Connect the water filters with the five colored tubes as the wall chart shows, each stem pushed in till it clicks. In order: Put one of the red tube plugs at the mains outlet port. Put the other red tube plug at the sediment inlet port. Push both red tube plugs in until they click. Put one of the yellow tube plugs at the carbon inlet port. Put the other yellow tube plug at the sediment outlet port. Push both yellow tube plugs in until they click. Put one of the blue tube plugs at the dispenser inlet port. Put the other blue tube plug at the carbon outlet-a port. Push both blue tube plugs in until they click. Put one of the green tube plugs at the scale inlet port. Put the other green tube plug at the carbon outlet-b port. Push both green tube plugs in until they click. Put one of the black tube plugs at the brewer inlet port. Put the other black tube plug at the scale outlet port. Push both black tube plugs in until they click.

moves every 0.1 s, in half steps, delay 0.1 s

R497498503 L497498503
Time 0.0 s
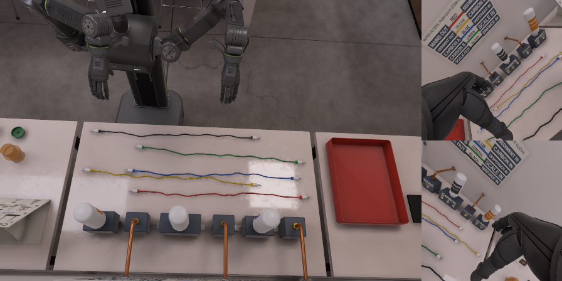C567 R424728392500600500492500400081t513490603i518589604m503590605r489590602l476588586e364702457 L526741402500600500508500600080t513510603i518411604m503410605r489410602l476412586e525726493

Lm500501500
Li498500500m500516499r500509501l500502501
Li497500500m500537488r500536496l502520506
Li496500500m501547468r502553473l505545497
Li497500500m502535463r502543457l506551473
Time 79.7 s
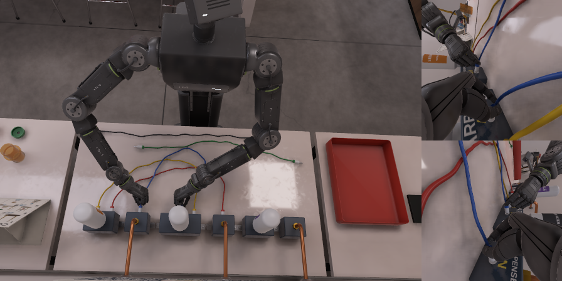C567 R444838314499578438600501499000t513530604i514546605m505537562r492534555l482533549e395749384 L488837312501580440600499501000t513469604i514454604m506464562r492466555l482467550e570770371

R501498499t502519492i503483492m500500497r500500497l500500498 L501498479t501484494i502516493m500500498r500500498l500500498
R501498490t502518493i503484493l501500498 L503498477t501481492i504520491l501500498
R501498484t501516494i502486494m500500497r500500498l501500498 L503500477t499480491i501521490m500500497r500500498l501499498
R503500480t501514495i502487495m500500497r500500498l501500498 L503500480t498478490i499522488m500500497r500500498l501499498
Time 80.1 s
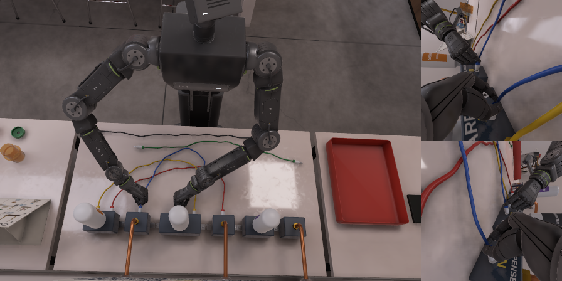C567 R444838313499578438600500499000t513531604i514545604m505537559r492534552l482533548e395749383 L488837311501580440600499501000t517469604i517455605m506464560r492466553l482467548e569769369

R503500475t501513495i502489495r500500498 L503500486t500479491i503521490r500500498
R501500473t500512496i500491496m500500497r500500498l500500498 L503500494t499482492i502518491m500500497r500500498l500500498
R501500473t498510497i497492497r500500498l500500498 L503500503t499484494i502516493r500500498l500500498
Rt499511496i499490496m500500498r500501498 L503500506t499487495i502513494m500500497r500500498
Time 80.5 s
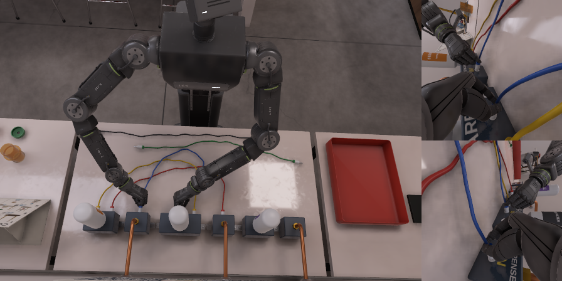C567 R444838312499579438600500499000t515531604i516545604m505537555r492534550l483533545e396749381 L488837311501580440600499501000t515469604i514455605m506463556r492466551l482467546e569769369

Rt500512496m500501498l500501499 L503502508t499489497i501511496r500500498l500500498
R501498490i502491496r500501499l500501499 Lt499497499i501503499m500500498r500499498
R501496499r500501499 Lm500499500r500499499l500499499
R501498504l500501499 Lm500500501r500499501l500499501
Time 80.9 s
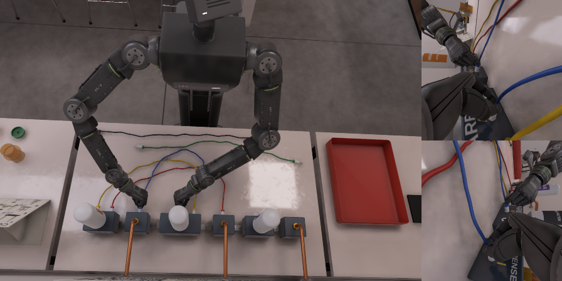C567 R444838311499579438600500499000t514531604i514544604m505538553r492535548l482534544e396749381 L488837312501580440600499501000t514470604i514454605m506463554r492466548l482466544e569770370

R503498506t500513496i501490496 Lt498497499i500503499m500500503r500500502l500500502
Rr499501499 Lt499495499i501505499
R503498503 Lt499496499
Rt500511496i501490496 Li501505499
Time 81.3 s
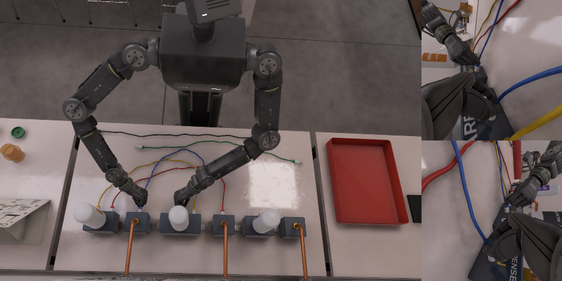C567 R444838312499579438600501499000t513531604i514545605m505538553r491536547l482535543e395749382 L488837311501580440600499501000t514470604i514454605m506463557r492466550l482466546e569770370

Rt500510497i501492497
Rt500508498i501494498
Rt500507498 L503498503r500500501
R503492503t500503499i500499499m500500502r500500501l500500501 L503492506t499499499i500500499m500500502l500500501
R503484506t500495500i500507500m500499503r500499503l501499505 L502486507t498505500i499493500m500500504r500501502l501501503
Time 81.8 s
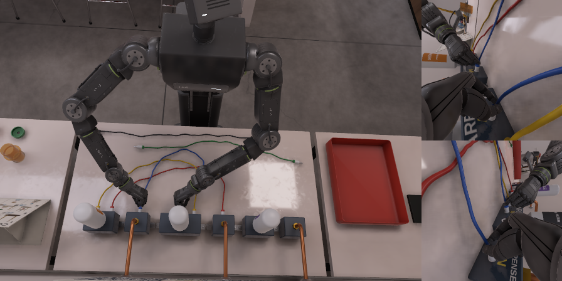C567 R444838312499578438600501499000t513531604i514545605m505538553r491536547l482535543e395749383 L488837312501580440600499501000t514470604i514453606m506463557r492466551l482466546e570770370

R503476508t500490500i499513500m500499508r501498507l500499504 L503476511t499509500i499488500m499500505r500502503l500501503
R503468517t499490500i499513501l500499505 L503468517t499509500m500500502l500501503
R502458533i499508501 L502458533m500500502r500500502e527498507
R501448548t500497500m500500502r500500502l501499502 L501450545t500503500e531500514
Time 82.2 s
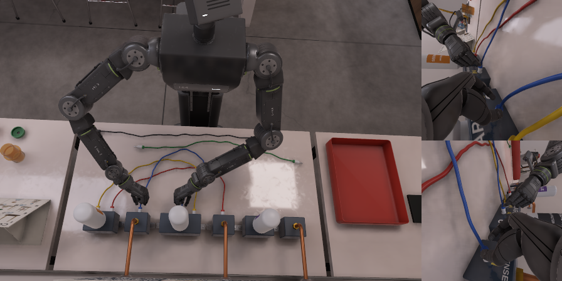C567 R444833315499578438600501499015t512521604i513559605m505537561r492534554l482533549e391745384 L488832314501580440600499501014t513479604i513442606m505463562r492467554l482468549e573770372

R501452551 L502452549e530502518
R501462542m500500501l500500501 L502462541r500499501e521502518
R503478525 L502478527e511502511
Le504500504
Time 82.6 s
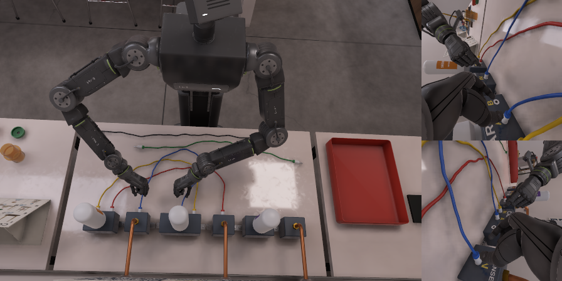C567 R444826322499578438600501499016t513520604i513559606m505537562r492534555l482533550e386739389 L488825322501580440600499501015t513480604i513442606m505463563r492466555l482468550e577771375

hold
hold
hold
B500501500
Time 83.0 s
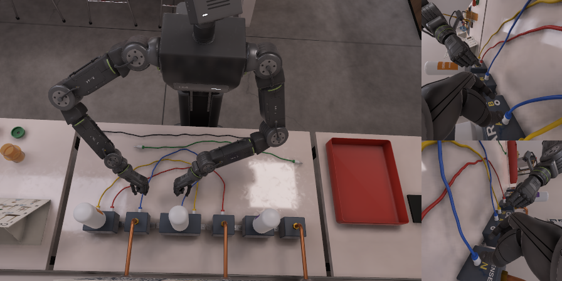C567 R444826322499578438600501499016t513520604i513559606m505537562r492534555l482533550e386739389 L488825322501580440600499501015t513480604i513442606m505463563r492466555l482468550e578771375

B497508500
B492520500
B486534501
B482545501
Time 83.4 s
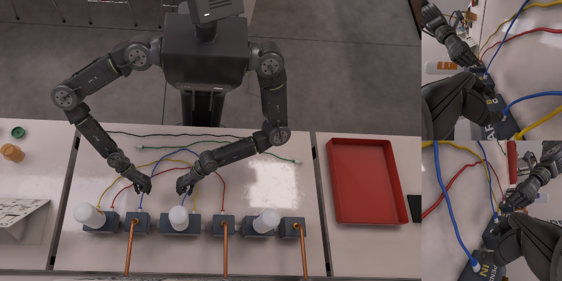C567 R451826325500579438600500499016t513520604i513559606m505537562r492534555l482533550e394739392 L495825325502580440600499501015t513480604i513442606m505463563r492466555l482468550e586770378

R509494506 B480552501
B479554501
B480551501
B483543501
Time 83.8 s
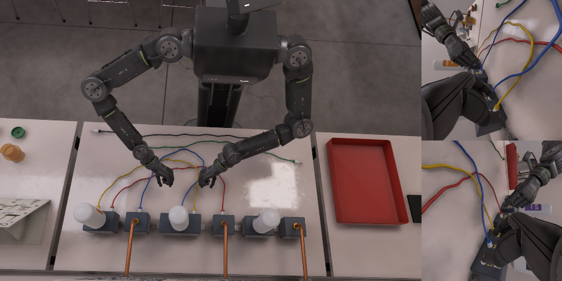C567 R475825334499578438600501499016t513520604i513559606m505537562r492534555l482533550e416739400 L520825334501580440600500501015t513480604i513442606m505463563r492466555l482468550e608771387

B487532500
B492519500
hold
hold
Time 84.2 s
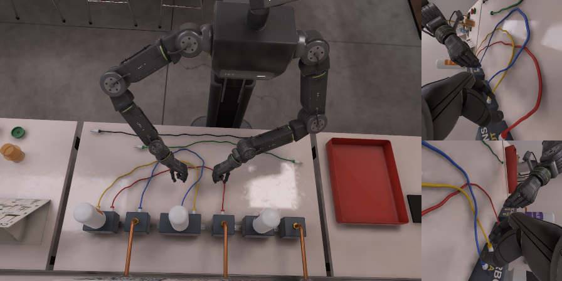C567 R485825338499578438600501499016t513520604i513559606m505537562r492534555l482533550e426739404 L529825338501580440600500501015t513480604i513442606m505463563r492466555l482468550e617771390

hold
hold
hold
hold
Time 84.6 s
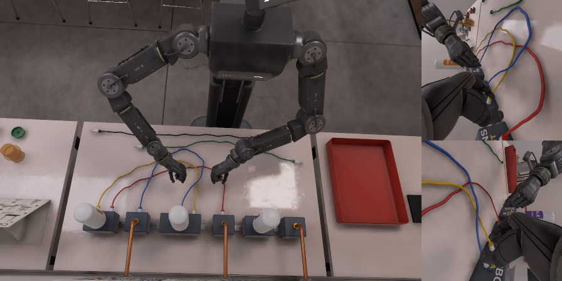C567 R483826337499578438600500499016t513520604i513559606m505537562r492534555l482533550e426739404 L528825337501580440600499501015t513480604i513442606m505463563r492466555l482468550e617771390

L503498503
hold
hold
hold
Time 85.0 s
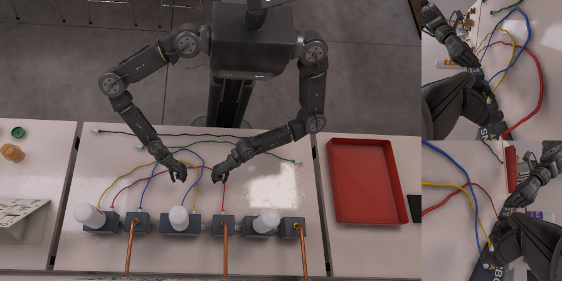C567 R484826337499578438600500499016t513520604i513559606m505537562r492534555l482533550e426739404 L528825337501580440600499501015t513480604i513442606m505463563r492466555l482468550e617771390

hold
hold
R493498510500508500500 L520498508500492500500
R483500520500518500500 L540500514500484500500
